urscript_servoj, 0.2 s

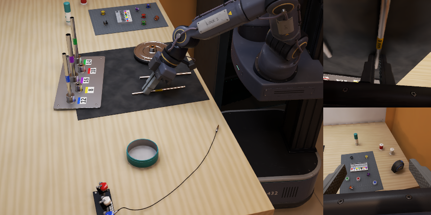R joints 35 -45 17 121 26 35 136, 355 -292 330, 91 -6 -40, -1 -99 12, 110. L joints 35 26 32 109 -78 29 57, 546 313 16, 57 8 -82, -15 99 0, 7. Torso joints 370. Camera 599 1550 945, -6 -77 -63, -100 8 0
servoj([0.6181, -0.7813, 0.2909, 2.1035, 0.4611, 0.6033, 2.3709]) # right
rq_move(0) # right
servoj([0.6138, 0.4467, 0.5644, 1.8961, -1.3545, 0.4994, 0.9916]) # left
rq_move(238) # left
set_torso([0.370])

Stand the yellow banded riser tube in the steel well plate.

servoj([0.6127, 0.4488, 0.5641, 1.8948, -1.3549, 0.4999, 0.9928]) # left
rq_move(255) # left
